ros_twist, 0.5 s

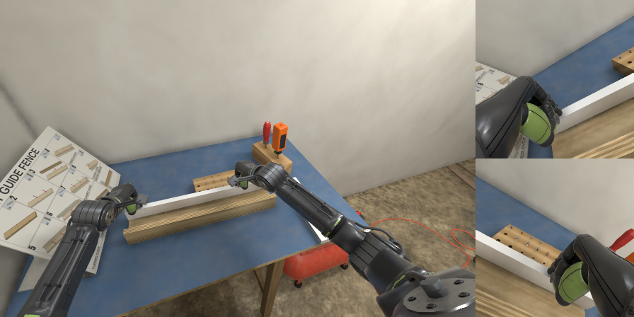R 603 -297 878, 29 13 -95, 95 -16 27, 0, tips 21 44 80, 17 46 124, 6 43 74, -10 40 66, -22 39 60. L 660 33 878, 22 -23 -95, -95 16 -26, 0, tips 21 -44 80, 18 -46 124, 6 -44 75, -10 -40 66, -22 -38 59. Base. Camera 93 -39 1448, 70 -35 -62, -45 -89 0

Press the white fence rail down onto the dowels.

right_twist: {linear: {x: -0.002, y: 0.002, z: -0.025}, angular: {x: 0.00, y: 0.00, z: 0.00}}
right_gripper: {position: 0.000}
right_thumb: {thumb_x: 0.000, thumb_y: 0.000, thumb_z: 0.000}
right_index: {index_x: -0.001, index_y: 0.002, index_z: 0.001}
right_middle: {middle_x: 0.000, middle_y: 0.000, middle_z: 0.000}
right_ring: {ring_x: 0.000, ring_y: 0.000, ring_z: 0.000}
right_little: {little_x: 0.000, little_y: 0.000, little_z: 0.000}
left_twist: {linear: {x: -0.003, y: 0.002, z: -0.024}, angular: {x: 0.00, y: 0.00, z: 0.00}}
left_gripper: {position: 0.000}
left_thumb: {thumb_x: 0.000, thumb_y: 0.000, thumb_z: 0.000}
left_index: {index_x: -0.002, index_y: -0.003, index_z: 0.000}
left_middle: {middle_x: 0.000, middle_y: 0.000, middle_z: 0.000}
left_ring: {ring_x: 0.000, ring_y: 0.000, ring_z: 0.000}
left_little: {little_x: 0.000, little_y: 0.000, little_z: 0.000}
cmd_vel: {linear: {x: 0.000, y: 0.000}, angular: {z: 0.000}}
